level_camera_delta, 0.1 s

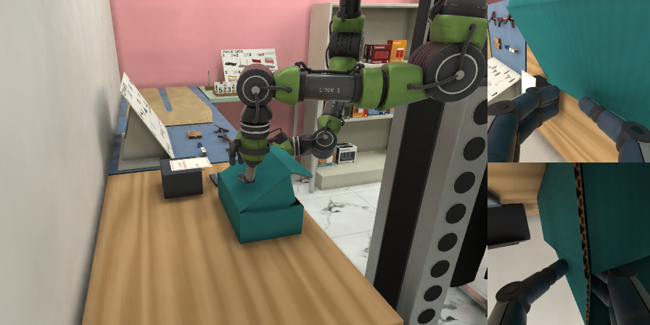R 19 367 864, -78 11 -61, 61 -4 -79, 0, tips 0 -8 144, 12 6 145, -12 8 145. L -10 328 745, -24 75 62, 26 67 -70, 22, tips 0 20 146, 12 -19 147, -12 -18 146. Base. Camera 464, 0 39 92, 100 0 0

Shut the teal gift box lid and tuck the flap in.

R499502500501500500500t500516493i500473481m500489495 L504506504500500500501t500501499i500501500m500500500 B500500500
